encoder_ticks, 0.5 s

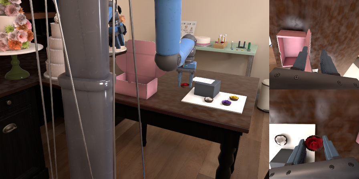R joints 11 2 98 0 -100 -8, 440 -289 891, 0 0 -100, 5 100 0, 46. L joints -7 23 98 10 -108 -95, 584 112 1051, 19 -20 -96, 94 -26 24, 36. Torso joints 793. Base. Camera -796 -325 1313, 91 23 -35, 25 -97 1
2178,2067,3168,2047,911,1954,46,1964,2305,3163,2165,821,968,36,793,0,0,2048

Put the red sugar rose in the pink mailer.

1962,2058,3222,2051,862,1966,45,1964,2306,3163,2166,822,968,36,793,0,0,2048
